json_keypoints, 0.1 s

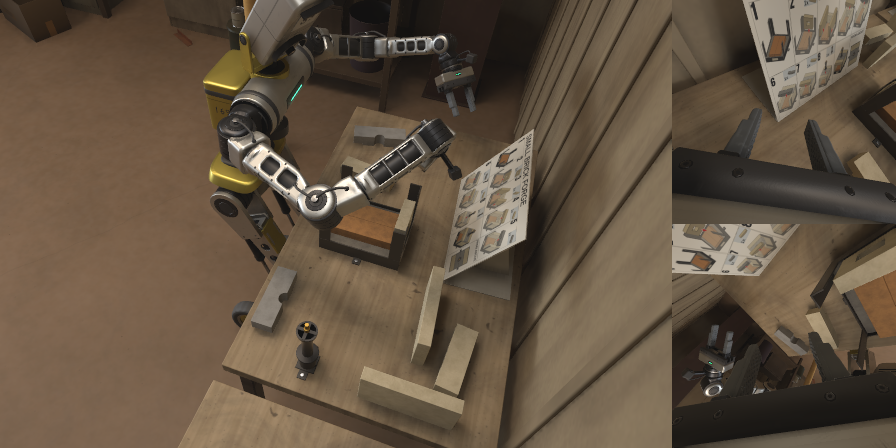R 503 -47 318, -3 60 -80, -43 -73 -53, 58. L 548 290 229, 54 -54 -65, -71 -70 0, 52. Base. Camera 560 -1025 1193, -19 60 -78, 94 33 3
{"right": {"points": [507.2, -119.2, 413.8, 520.1, -18.9, 338.4, 486.4, -75.5, 297.3]}, "left": {"points": [483.9, 354.5, 306.3, 522.9, 264.3, 228.6, 574.0, 315.0, 228.7]}, "base": [0.0, 0.0, 0.000]}

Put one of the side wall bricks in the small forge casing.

{"right": {"points": [514.7, -110.5, 395.9, 528.4, -23.0, 306.2, 489.8, -83.0, 275.4]}, "left": {"points": [484.0, 354.5, 306.2, 523.0, 264.2, 228.6, 574.1, 314.9, 228.7]}, "base": [-0.1, 0.0, 0.000]}
